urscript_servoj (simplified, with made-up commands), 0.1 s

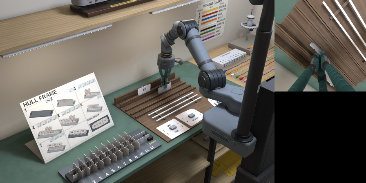R joints -19 35 49 84 -14 55 -121, 627 -70 60, 0 0 -100, -100 0 0, 6. Torso joints 809. Base. Camera -621 1228 1125, 64 -56 -53, -65 -76 1
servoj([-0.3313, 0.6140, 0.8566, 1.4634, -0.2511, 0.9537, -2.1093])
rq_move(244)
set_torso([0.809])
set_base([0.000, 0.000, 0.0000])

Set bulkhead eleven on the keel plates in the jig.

servoj([-0.3288, 0.6103, 0.8443, 1.4624, -0.2530, 0.9645, -2.1121])
rq_move(255)
set_base([0.000, 0.000, -0.0001])
